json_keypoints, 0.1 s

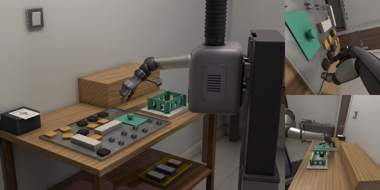R 448 -409 876, 43 -3 -90, 40 90 16, 16, tips 13 20 105, 13 59 105, 5 36 62, -8 34 56. Base. Camera 28 1221 1421, 19 -93 -30, -98 -20 -1
{"arm": {"points": [396.5, -405.1, 984.2, 440.7, -425.2, 873.0, 455.1, -392.9, 878.7], "thumb": [12.7, 19.5, 104.6], "index": [12.9, 59.4, 105.3], "middle": [5.3, 36.4, 62.3], "ring": [-8.4, 33.6, 55.7]}, "base": [0.0, 0.0, 0.000]}

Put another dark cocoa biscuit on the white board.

{"arm": {"points": [427.7, -388.7, 975.0, 468.7, -414.0, 863.6, 483.1, -381.6, 867.3], "thumb": [12.7, 19.8, 104.6], "index": [12.8, 59.5, 105.3], "middle": [5.2, 37.2, 62.4], "ring": [-8.6, 33.6, 55.3]}, "base": [-0.1, -0.1, 0.000]}
